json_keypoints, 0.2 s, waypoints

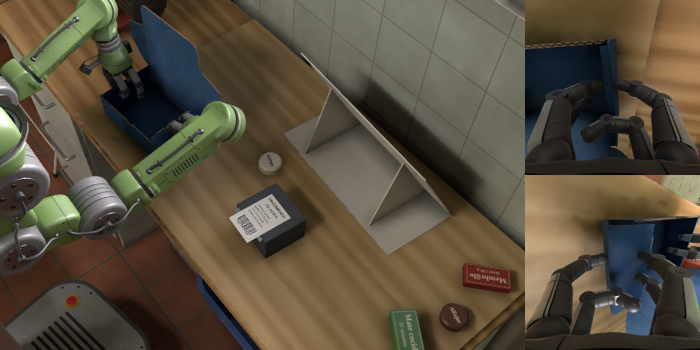R 504 -134 72, 5 58 -82, 7 81 58, 42, tips 18 -14 141, 18 44 147, -18 44 147, -18 22 97. L 530 125 57, 2 -10 -99, 17 98 -10, 5, tips 19 9 139, 18 -11 135, -18 -41 146, -18 -23 92. Base. Camera -92 -913 1298, 43 39 -82, 67 -75 0
{"right": {"points": [497.8, -202.9, 169.5, 501.6, -158.8, 53.7, 505.8, -108.6, 89.4], "thumb": [18.4, -13.8, 140.8], "index": [18.4, 43.9, 146.9], "middle": [-18.4, 43.9, 146.7], "ring": [-18.4, 21.7, 97.4]}, "left": {"points": [527.4, 137.9, 176.7, 532.3, 137.4, 56.2, 528.1, 113.3, 58.6], "thumb": [18.8, 9.0, 139.4], "index": [18.4, -11.5, 134.8], "middle": [-18.4, -41.2, 146.4], "ring": [-18.4, -23.5, 91.8]}, "base": [0.0, 0.0, 0.000]}

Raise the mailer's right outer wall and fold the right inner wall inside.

{"right": {"points": [500.9, -176.4, 170.9, 504.1, -141.9, 52.1, 508.4, -89.9, 82.8], "thumb": [18.4, -11.9, 137.8], "index": [18.4, 44.3, 147.0], "middle": [-18.4, 44.2, 146.7], "ring": [-18.4, 21.5, 97.3]}, "left": {"points": [527.8, 137.6, 164.5, 529.5, 135.1, 44.1, 526.1, 115.3, 46.1], "thumb": [18.6, -1.9, 133.4], "index": [18.4, 3.9, 125.7], "middle": [-18.4, -41.4, 146.0], "ring": [-18.4, -17.4, 104.5]}}
